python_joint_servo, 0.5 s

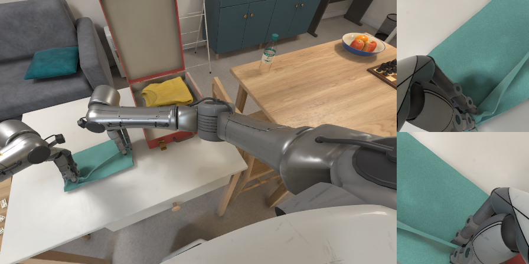R joints 56 9 -61 73 52 -89 61, 597 74 37, -57 -3 -82, 81 9 -57, 0, tips 16 38 136, 24 54 136, 6 53 136, -11 52 131. L joints 45 54 -63 104 65 -76 57, 557 255 37, -57 -5 -82, -82 3 57, 0, tips 17 -41 135, 28 -54 136, 6 -57 135, -11 -51 131. Torso joints 772. Base. Head -24 53. Camera 124 -28 682, 54 -25 -80, -41 -91 0
right.servo_j([0.982, 0.155, -1.061, 1.274, 0.907, -1.546, 1.069])
right.gripper.move(0.000)
right.move_thumb(0.016, 0.038, 0.136)
right.move_index(0.024, 0.054, 0.136)
right.move_middle(0.006, 0.053, 0.136)
right.move_ring(-0.011, 0.052, 0.131)
left.servo_j([0.779, 0.943, -1.093, 1.810, 1.130, -1.330, 0.991])
left.gripper.move(0.000)
left.move_thumb(0.017, -0.041, 0.135)
left.move_index(0.028, -0.054, 0.136)
left.move_middle(0.006, -0.057, 0.135)
left.move_ring(-0.011, -0.051, 0.131)
torso.move(0.772)
base.move(0.000, 0.000, 0.000)
head.move(-0.425, 0.930)

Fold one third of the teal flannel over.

right.servo_j([0.925, 0.205, -1.108, 1.427, 0.732, -1.480, 1.149])
right.gripper.move(0.028)
right.move_thumb(0.015, 0.027, 0.134)
right.move_index(0.025, 0.075, 0.135)
right.move_middle(0.006, 0.073, 0.135)
right.move_ring(-0.011, 0.074, 0.132)
left.servo_j([0.704, 0.983, -1.091, 1.920, 0.910, -1.243, 1.084])
left.gripper.move(0.028)
left.move_thumb(0.015, -0.027, 0.134)
left.move_index(0.025, -0.074, 0.136)
left.move_middle(0.006, -0.074, 0.135)
left.move_ring(-0.011, -0.071, 0.132)
